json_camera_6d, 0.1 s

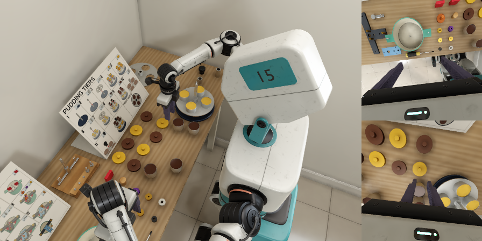R -51 -30 1320, 1 60 80, 41 -73 54, 35. L -162 322 834, -1 60 80, 38 -74 55, 128. Base. Camera 1123, 1 -60 -80
{"right": {"position": [-0.051, -0.030, 1.320], "rotation": [-0.912, -0.324, 0.251, 0.410, -0.734, 0.542], "gripper": 0.035}, "left": {"position": [-0.162, 0.322, 0.834], "rotation": [-0.924, -0.311, 0.224, 0.383, -0.739, 0.554], "gripper": 0.128}, "base": [0.000, 0.000, 0.000]}

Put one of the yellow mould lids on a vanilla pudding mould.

{"right": {"position": [-0.082, -0.017, 1.341], "rotation": [-0.918, -0.324, 0.230, 0.397, -0.735, 0.549], "gripper": 0.035}, "left": {"position": [-0.162, 0.322, 0.834], "rotation": [-0.924, -0.310, 0.224, 0.383, -0.740, 0.553], "gripper": 0.128}, "base": [0.000, 0.000, 0.001]}
